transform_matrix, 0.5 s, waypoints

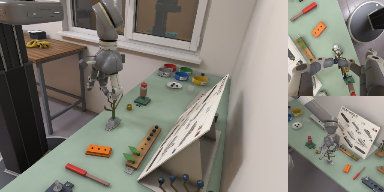R 511 -95 158, 0 0 -100, -82 57 0, 9, tips 0 -18 158, 30 101 174, 0 14 160, -30 94 176. Camera 796 -663 494, -22 86 -46, 95 29 9
matrix: -0.573 -0.820 0.002 0.511 -0.820 0.573 -0.001 -0.095 0.000 -0.002 -1.000 0.158; gripper: 0.009; thumb: 0.000 -0.018 0.158; index: 0.030 0.101 0.174; middle: 0.000 0.014 0.160; ring: -0.030 0.094 0.176

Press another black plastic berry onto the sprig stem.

matrix: -0.573 -0.820 0.002 0.512 -0.820 0.573 -0.001 -0.096 0.000 -0.002 -1.000 0.153; gripper: 0.000; thumb: 0.000 -0.015 0.156; index: 0.030 0.107 0.170; middle: 0.000 0.010 0.158
